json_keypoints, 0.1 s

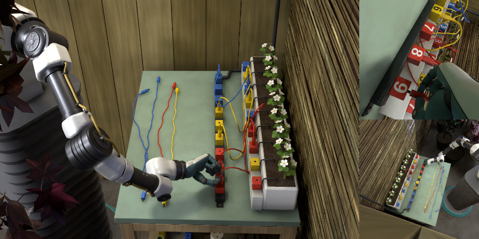R 263 -638 73, 30 -89 -33, 95 32 1, 0, tips 16 36 105, 18 58 110, 6 45 62, -10 43 56, -22 42 51. Base. Camera -593 -1267 1242, 55 52 -65, 66 -75 -4
{"arm": {"points": [226.4, -531.0, 112.6, 253.2, -641.5, 73.0, 272.3, -635.0, 73.1], "thumb": [15.7, 36.2, 105.4], "index": [18.1, 57.7, 109.7], "middle": [6.3, 45.0, 62.2], "ring": [-10.3, 43.2, 55.9], "little": [-21.9, 41.6, 51.1]}, "base": [0.0, 0.0, 0.000]}

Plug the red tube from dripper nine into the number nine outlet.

{"arm": {"points": [223.2, -529.3, 99.9, 251.5, -640.3, 62.7, 270.4, -633.9, 63.4], "thumb": [20.9, 57.1, 91.5], "index": [23.1, 35.6, 92.7], "ring": [-10.6, 42.8, 55.4], "little": [-21.4, 41.1, 51.4]}, "base": [0.0, -0.1, 0.000]}
